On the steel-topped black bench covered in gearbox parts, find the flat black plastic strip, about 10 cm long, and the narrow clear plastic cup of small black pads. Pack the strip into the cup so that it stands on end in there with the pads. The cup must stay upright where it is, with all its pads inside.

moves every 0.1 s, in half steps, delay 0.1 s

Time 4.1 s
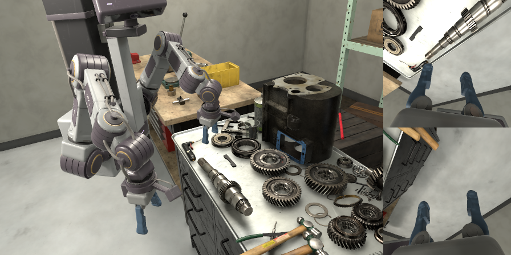C529 R463629373500600500473500404072e432554425 L504638473493599516444509418054e474562512

L563572590517538516500
L563574590517536516495
L560576587517536517500
L557582583517536517495
L554590575516536519500
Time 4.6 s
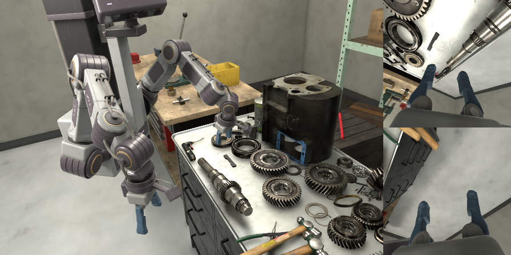C529 R463630373500600500473500404072e432554425 L516653492488595530423510437042e481569508

L547598566516536519500
L536600551514532519500
L523596533511526515500
L514582519506520511500
L508564507504512506500
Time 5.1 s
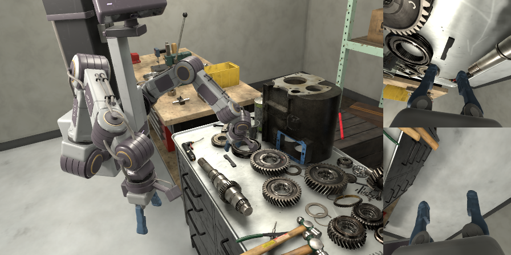C529 R463629373500600500473500404072e432554425 L526673507483588543409503458038e491585501

L504540501501508503500
hold
L500506500500502500500
hold
hold
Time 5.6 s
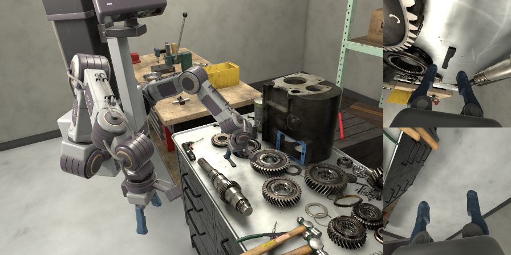C529 R463630373500600500473500404072e432554425 L527683508483587547406500465038e494592499

L500528494500500500490
L501556487
L501570487
L499560491
L500542496
L501528498
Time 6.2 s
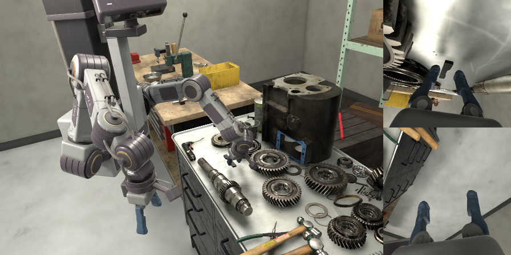C529 R463629373500600500473500404072e432554425 L527692507482586547406499465028e496600497

hold
hold
L500506500500500500490
L500506500500500500490
L500506500500500500490
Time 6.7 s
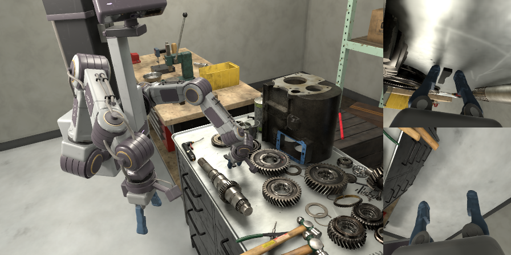C529 R463630373500600500473500404072e432554425 L527695506482586547406500465028e496602497

hold
L498506499498500499490
hold
hold
hold
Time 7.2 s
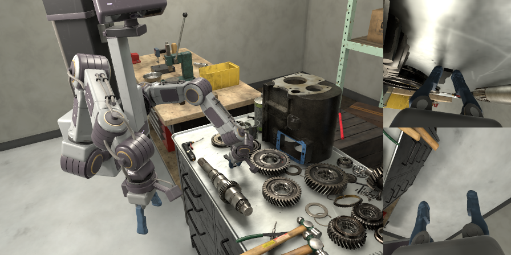C529 R463630373500600500473500404072e432554425 L528695506483587547406500465017e496602497

hold
L497506501500502500495
hold
hold
L497504501500500500500
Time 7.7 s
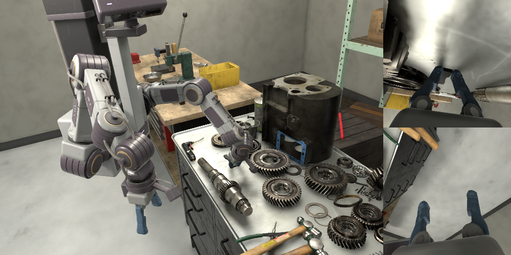C529 R463630373500600500473500404072e432554425 L528695506483587547406500466016e496602497

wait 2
L498482499
L498454499496500499500
L500416500489498496500e490418535
L503390503480498490500
L506376511469498486500
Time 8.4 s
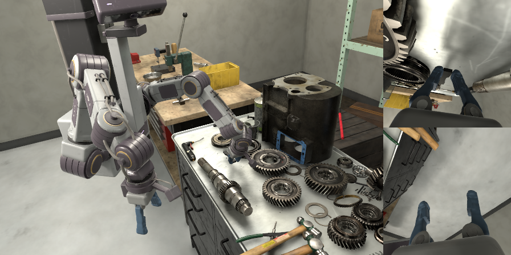C529 R463629373500600500473500404072e432554425 L528687506485589544406501465016e495596498

L509374521462498483500
L514378536456498480500
L518386552452498481500
L523400572452496481500
L528416587452496481500
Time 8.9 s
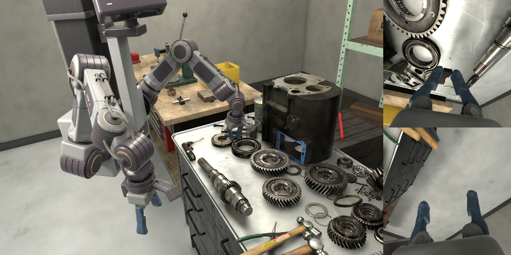C529 R463629373500600500473500404072e432554425 L530662513498599516407504463016e487571520

L531438601452496481500
L533454610452498479500
L533472617452498479500
L536484620454496480500
L536494620454496481500
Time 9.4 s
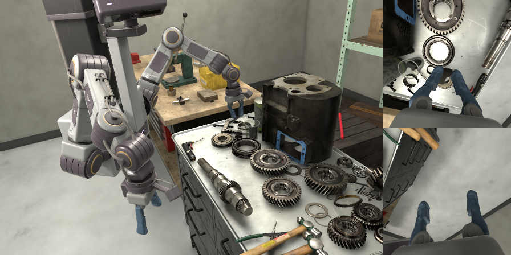C529 R463629373500600500473500404072e432554425 L537650535512597481408504460016e476566551

L538496621454496481500
L538498621452498481500
L536498620454498481500
L533500612457498483500
L528500602463498485500
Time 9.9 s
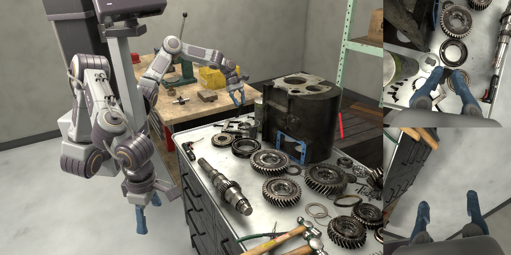C529 R463629373500600500473500404072e432554425 L544649557524585453409502458016e471579574

L523500582470498488500
L518498563480498492500
L512498539489498496500
hold
hold
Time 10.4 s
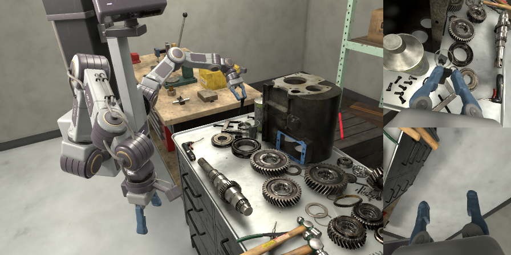C529 R463629373500600500473500404072e432554425 L548649575531571437410500457016e472594581

hold
hold
L506498491493500497500
L509496482485500494500
L516496472477500488500
L518498466473500487500
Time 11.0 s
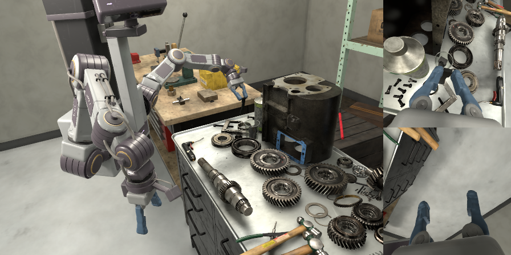C529 R463630373500600500473500404072e432554425 L550648573532567433410500456016e473596582

L521502463469500486500
L521506463469500486500
L517508473475500488500
L512508481482498491500
L508518490490498494500
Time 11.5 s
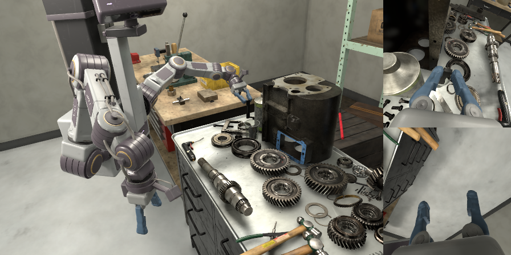C529 R463629373500600500473500404072e432554425 L554649566538549422410500457016e473605585

L504532495
L501552496
L501564498
L501574498
L501576498
